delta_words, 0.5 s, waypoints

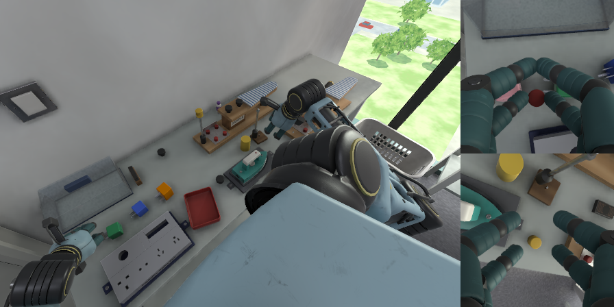R 153 496 512, -14 88 44, 43 -35 83, 28, tips 19 -22 131, 19 22 131, -19 22 131, -19 -22 131. L -398 572 167, -37 74 57, 84 0 54, 0, tips 19 6 130, 19 -7 131, -19 -16 131, -19 15 131. Base. Head -57 52. Camera 1470, 0 79 62, 100 0 0

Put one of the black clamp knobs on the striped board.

R left 121 down 47 near 91 tipnear 14 ccw 29 tipright 15 close 1t500500500i500500500m500500500r500500500 L right 1t500497499i500505498m500506498r500495499 B500500500
